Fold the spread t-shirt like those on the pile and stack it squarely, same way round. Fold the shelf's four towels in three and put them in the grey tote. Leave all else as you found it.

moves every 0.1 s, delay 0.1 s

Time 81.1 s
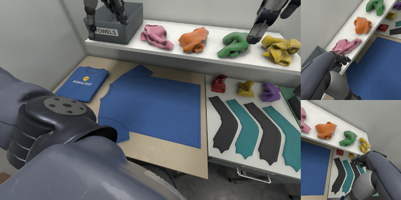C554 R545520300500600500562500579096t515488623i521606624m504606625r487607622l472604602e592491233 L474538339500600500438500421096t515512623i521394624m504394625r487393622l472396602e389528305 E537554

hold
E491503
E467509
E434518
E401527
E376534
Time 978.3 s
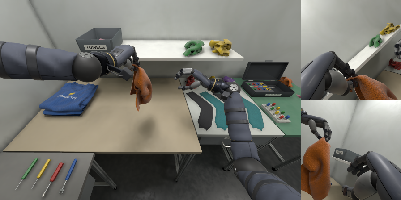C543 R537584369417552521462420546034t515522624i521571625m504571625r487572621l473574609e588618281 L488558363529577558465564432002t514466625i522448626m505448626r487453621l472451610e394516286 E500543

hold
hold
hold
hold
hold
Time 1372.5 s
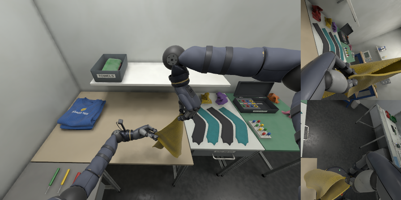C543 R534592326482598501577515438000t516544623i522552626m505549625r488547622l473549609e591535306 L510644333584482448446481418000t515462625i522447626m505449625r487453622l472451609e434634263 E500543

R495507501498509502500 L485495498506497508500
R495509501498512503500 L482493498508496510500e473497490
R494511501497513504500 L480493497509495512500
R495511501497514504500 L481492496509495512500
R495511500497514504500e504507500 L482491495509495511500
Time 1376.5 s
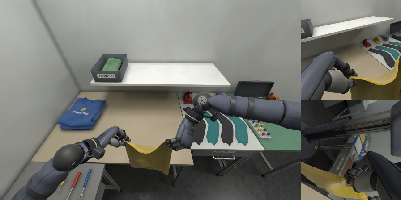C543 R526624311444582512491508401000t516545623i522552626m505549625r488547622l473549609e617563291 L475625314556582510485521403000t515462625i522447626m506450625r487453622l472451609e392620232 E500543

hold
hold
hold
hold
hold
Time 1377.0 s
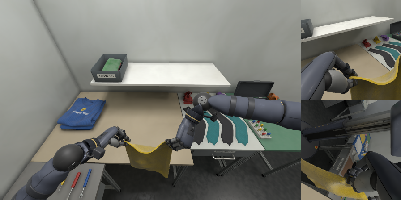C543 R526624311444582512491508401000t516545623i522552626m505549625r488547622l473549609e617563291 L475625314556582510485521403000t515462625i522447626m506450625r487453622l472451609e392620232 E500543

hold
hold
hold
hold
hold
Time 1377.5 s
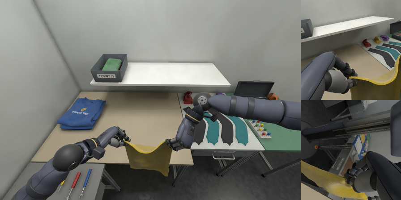C543 R526624311444582512491508401000t516545623i522552626m505549625r488547622l473549609e617563291 L475625314556582510485521403000t515462625i522447626m506450625r487453622l472451609e392620232 E500543

hold
hold
hold
hold
hold
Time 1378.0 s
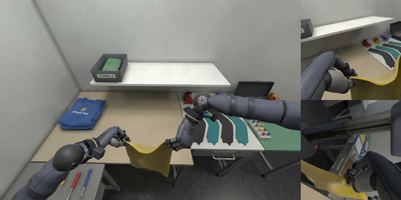C543 R526624311444582512491508401000t516545623i522552626m505549625r488547622l473549609e617563291 L475625314556582510485521403000t515462625i522447626m506450625r487453622l472451609e392620232 E500543

hold
hold
hold
hold
hold
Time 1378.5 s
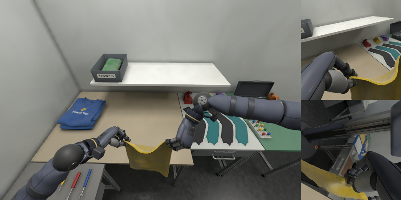C543 R526624311444582512491508401000t516545623i522552626m505549625r488547622l473549609e617563291 L475625314556582510485521403000t515462625i522447626m506450625r487453622l472451609e392620232 E500543

hold
hold
hold
hold
hold
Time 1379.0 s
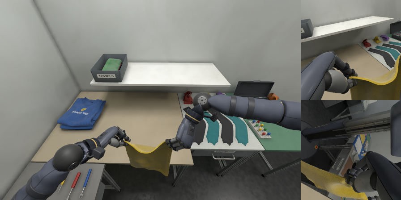C543 R526624311444582512491508401000t516545623i522552626m505549625r488547622l473549609e617563291 L475625314556582510485521403000t515462625i522447626m506450625r487453622l472451609e392620232 E500543

hold
hold
hold
hold
hold
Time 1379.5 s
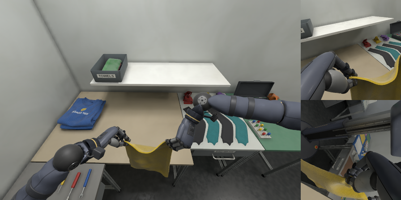C543 R526624311444582512491508401000t516545623i522552626m505549625r488547622l473549609e617563291 L475625314556582510485521403000t515462625i522447626m506450625r487453622l472451609e392620232 E500543

R500502498 L499502497
R501504496e501499499 L499504494
R502506494e502499498 L498506491
R502508493 L497508489
R502511493 L497512490
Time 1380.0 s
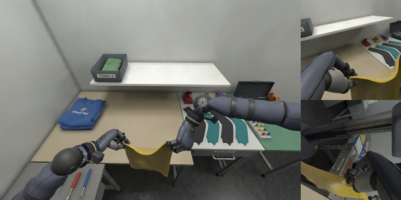C543 R527626309444582512491508401000t516545623i522552626m505549625r488547622l473549609e618562291 L475626312556582510485521403000t515462625i522447626m506450625r487453622l472451609e391619229 E500543

R502514495 L498514493
R502516498 L499516497
R501517500 L500517499
R500518500 L500518499
R500518501 L500519499
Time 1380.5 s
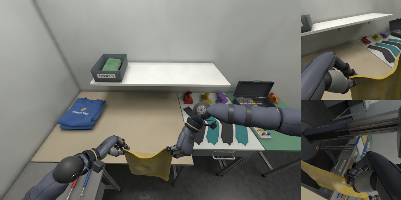C543 R528635307444582512491508401000t516545623i522552626m505549625r488547622l473549609e618566290 L474635309556582510485521403000t515462625i522447626m506450625r487453622l472451609e391618222 E500543

R500518500e496505503 L500518499
R500516500 L500516499
R500512500 L499512500
R500508499 L499508500
R500504500 L500504500
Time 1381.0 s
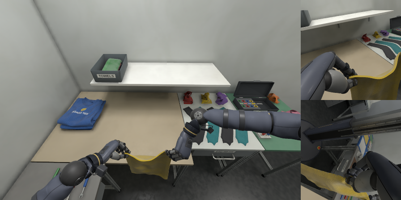C543 R528643307444582512491508401000t516545623i522552626m505549625r488547622l473549609e616570291 L474643309556582510486521403000t515462625i522447626m506450625r487453622l472451609e392618219 E500543

hold
hold
hold
hold
hold
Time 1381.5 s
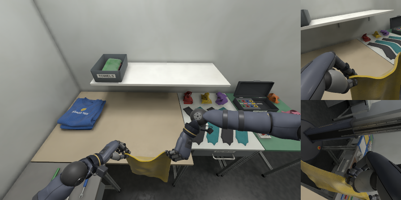C543 R528644308444582512491508401000t516545623i522552626m505549625r488547622l473549609e616570291 L474644309556582510486521403000t515462625i522447626m506450625r487453622l472451609e392618218 E500543

hold
hold
hold
hold
hold
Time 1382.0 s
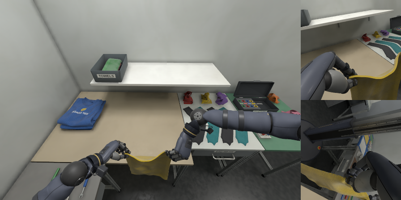C543 R528644308444582512491508401000t516545623i522552626m505549625r488547622l473549609e616570291 L474644309556582510486521403000t515462625i522447626m506450625r487453622l472451609e392618218 E500543

hold
hold
hold
hold
hold
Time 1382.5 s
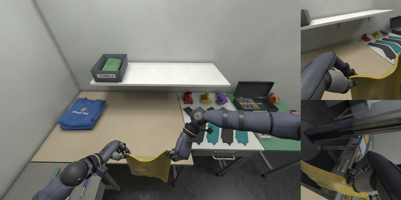C543 R528644308444582512491508401000t516545623i522552626m505549625r488547622l473549609e616570291 L474644309556582510486521403000t515462625i522447626m506450625r487453622l472451609e392618218 E500543

R500501500 L500501500
R500504500e500504500 L500504500e499504501
R500509499e500509500 L500509500e499510501
R500514499e501515500 L500514500e500515500
R501519500e500519500 L500519500e500518500
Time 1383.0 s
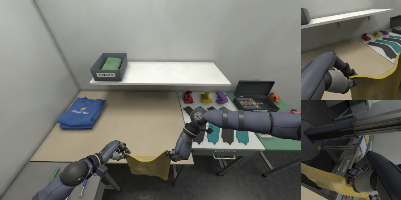C543 R528644307444582512491508401000t516545623i522552626m505549625r488547622l473549609e616569291 L474644309556582510486521403000t515462625i522447626m506450625r487453622l472451609e392617219 E500543

R501524500e499523500 L500524500e501521499
R500526500e499524500 L500526500e501522499
R500524500e499523500 L500524500e500521499
R500520500e500520500 L500520500e500520500
R500519500e500520500 L500519499e500520500
